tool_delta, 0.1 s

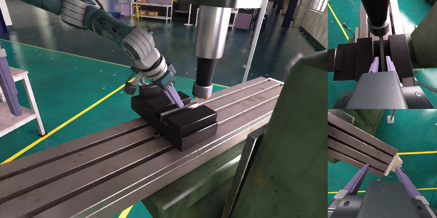R -262 185 255, 0 100 0, -53 0 -85, 80. L 53 300 551, 46 82 34, 60 0 -80, 21. Camera 1502, 3 51 86, 100 -5 0

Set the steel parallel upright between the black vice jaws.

L497500457500500500500
